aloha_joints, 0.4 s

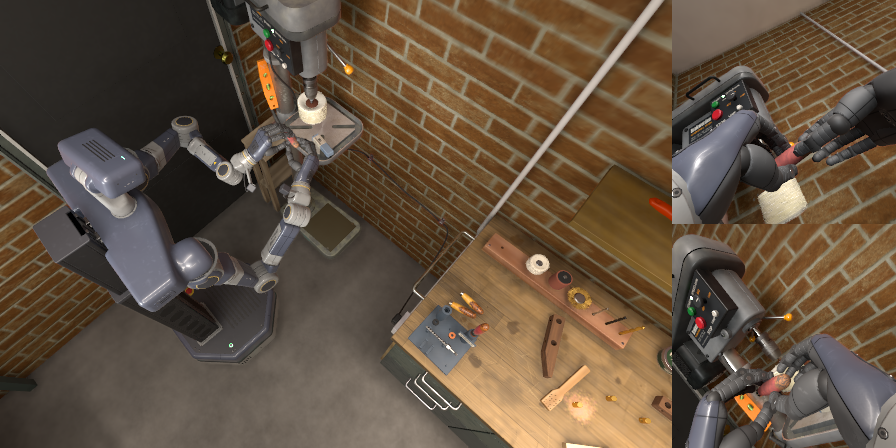R joints 15 30 -9 108 66 -51 37, 548 -76 273, 24 97 -2, 91 -22 34, 28, tips 15 25 124, 21 67 125, 4 67 125, -13 65 122, -28 69 109. L joints 21 70 -88 109 -42 -70 90, 554 -40 272, 95 -25 -21, -20 6 -98, 17, tips 15 -29 125, 20 -62 126, 4 -62 126, -13 -60 122, -28 -55 110. Torso joints 520. Base. Camera 126 -747 1295, 29 33 -90, 73 -68 -1
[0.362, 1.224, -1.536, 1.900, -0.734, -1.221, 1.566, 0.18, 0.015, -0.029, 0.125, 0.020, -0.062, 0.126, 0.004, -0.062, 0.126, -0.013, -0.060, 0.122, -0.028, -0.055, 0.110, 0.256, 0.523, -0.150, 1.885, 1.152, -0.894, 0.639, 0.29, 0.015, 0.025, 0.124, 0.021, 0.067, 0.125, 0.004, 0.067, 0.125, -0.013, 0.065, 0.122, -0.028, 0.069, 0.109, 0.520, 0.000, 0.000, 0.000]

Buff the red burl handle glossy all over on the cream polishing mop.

[0.362, 1.224, -1.536, 1.900, -0.734, -1.221, 1.566, 0.02, 0.017, -0.067, 0.109, 0.020, -0.040, 0.118, 0.005, -0.050, 0.121, -0.012, -0.057, 0.120, -0.028, -0.055, 0.110, 0.252, 0.524, -0.151, 1.884, 1.145, -0.889, 0.642, 0.20, 0.015, 0.029, 0.124, 0.021, 0.061, 0.125, 0.004, 0.066, 0.125, -0.013, 0.056, 0.122, -0.028, 0.060, 0.110, 0.520, 0.000, 0.000, 0.000]
